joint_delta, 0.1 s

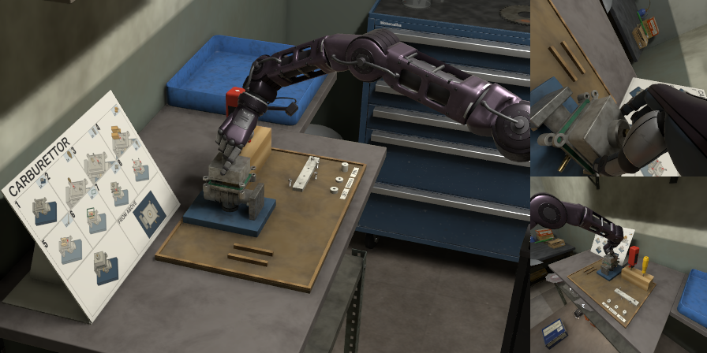R joints 40 112 -127 46 42 62 44, 52 -740 1046, 3 -35 -94, 100 9 0, 40, tips 13 5 105, 13 77 107, 6 37 53, -9 35 47, -18 35 43. Torso joints 752. Base. Camera 1494 -35 2002, -78 -34 -53, -40 91 1

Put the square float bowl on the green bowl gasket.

R511495489500503495493485t501515500i501486501m500500500r500500500l500500500 B500500500
